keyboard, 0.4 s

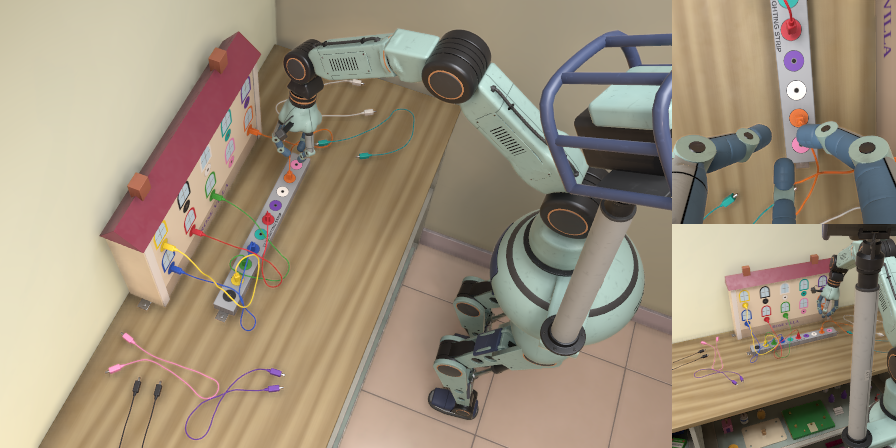R -27 1470 1022, -8 97 -23, -54 15 83, 25, tips 0 -20 146, 18 10 146, -18 11 147. Base. Camera 2420, 4 87 49, 100 -4 0

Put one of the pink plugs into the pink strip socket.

> d2 r5 s20 i8 q24
